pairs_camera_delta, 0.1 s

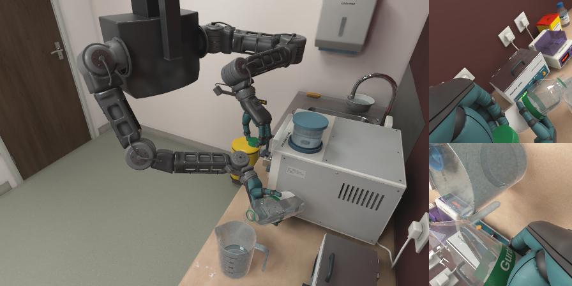R 197 207 858, 63 14 -76, -4 99 15, 74, tips 14 3 126, 21 95 127, 4 89 125, -13 90 122. L 127 -9 871, -1 83 56, -69 -41 59, 27, tips 15 -26 124, 24 -69 125, 7 -69 124, -10 -43 56. Base. Camera 826, 1 -83 -56

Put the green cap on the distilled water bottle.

R: position x=+1 y=-1 z=-1 rotation rx=+0.1 ry=+0.1 rz=-0.2 grip=-15 thumb thumb_x=+3 thumb_y=+31 thumb_z=-2 index index_x=-1 index_y=-14 index_z=+2 middle middle_x=+1 middle_y=-12 middle_z=-1 ring ring_x=+0 ring_y=-5 ring_z=+0 | L: position x=+0 y=+0 z=+0 grip=-15 thumb thumb_x=+3 thumb_y=-30 thumb_z=-11 index index_x=-2 index_y=+15 index_z=-5 middle middle_x=+0 middle_y=+12 middle_z=-4 ring ring_x=+0 ring_y=+0 ring_z=+0 | base forward=+0 left=+0 turn_left=+0.0
